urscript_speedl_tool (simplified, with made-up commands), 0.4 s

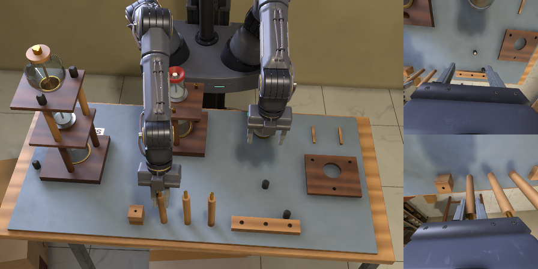R -118 1149 628, -2 94 -34, 100 0 -7, 21. L 172 1043 766, 0 100 0, 100 0 -7, 73. Base. Camera 1280, 0 80 60, 100 0 0

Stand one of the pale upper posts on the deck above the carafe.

right: speedl(in_tool([-0.006, 0.004, -0.135, 0.00, 0.00, 0.00]), a=5)
right: rq_move(255)
left: speedl(in_tool([0.000, 0.000, 0.000, 0.00, 0.00, 0.00]), a=5)
left: rq_move(86)
set_base([0.000, 0.000, 0.000])
